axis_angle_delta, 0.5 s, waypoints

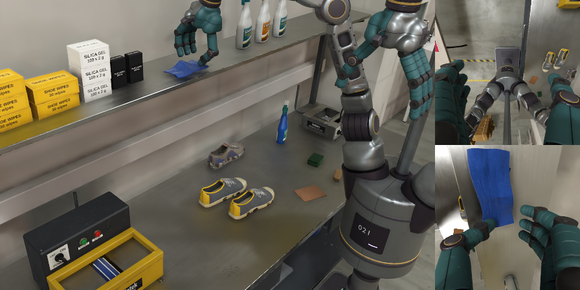R 388 -806 747, 1 -30 -95, -1 -95 30, 58, tips 0 -44 231, 37 43 235, 0 42 235, -37 43 235. L 453 -3 878, 0 0 -100, 0 -100 0, 202, tips 0 120 232, 37 -117 234, 0 -117 234, -37 -117 234. Camera 1593 406 1373, -64 -56 -53, -68 73 5

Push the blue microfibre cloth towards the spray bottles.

right position: -1.1 0.2 -0.1; rotation: -0.26 0.95 -0.15 0.3; gripper: 6.3; thumb: 0.0 -0.5 0.1; index: 0.0 0.0 0.0; middle: 0.0 0.0 0.0; ring: 0.0 0.0 0.0
left position: 0.0 0.0 0.0; rotation: -0.61 -0.80 -0.04 0.1
